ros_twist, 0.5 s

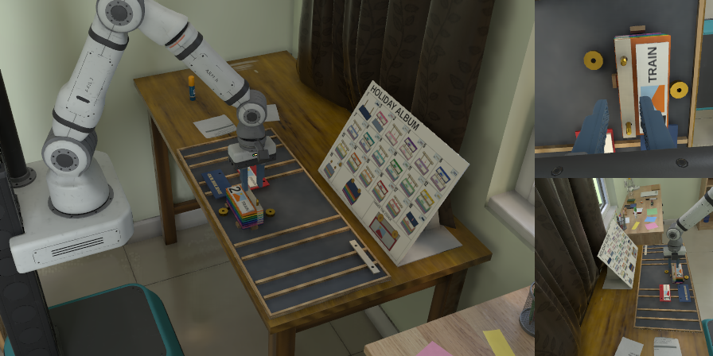R 468 -171 99, 0 0 -100, -100 0 0, 30. Camera -32 -1389 1112, 32 73 -60, 92 -40 1

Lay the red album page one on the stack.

twist: {linear: {x: 0.078, y: 0.197, z: -0.044}, angular: {x: 0.00, y: 0.00, z: 0.00}}
gripper: {position: 0.067}
